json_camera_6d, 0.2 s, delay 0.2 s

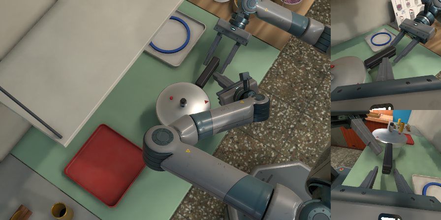R 181 -162 1527, -45 86 23, -83 -50 23, 56. L 183 -119 1461, -38 -44 82, 88 -46 16, 0. Base. Camera 2251, -3 -38 -92
{"right": {"position": [0.181, -0.162, 1.527], "rotation": [-0.314, 0.086, -0.945, -0.835, -0.500, 0.232], "gripper": 0.056}, "left": {"position": [0.183, -0.119, 1.461], "rotation": [-0.300, -0.776, -0.555, 0.875, -0.455, 0.163], "gripper": 0.000}, "base": [0.000, 0.000, 0.000]}

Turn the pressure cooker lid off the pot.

{"right": {"position": [0.181, -0.161, 1.526], "rotation": [-0.315, 0.085, -0.945, -0.835, -0.499, 0.233], "gripper": 0.041}, "left": {"position": [0.183, -0.119, 1.461], "rotation": [-0.300, -0.777, -0.553, 0.875, -0.455, 0.164], "gripper": 0.000}, "base": [0.000, 0.000, 0.000]}
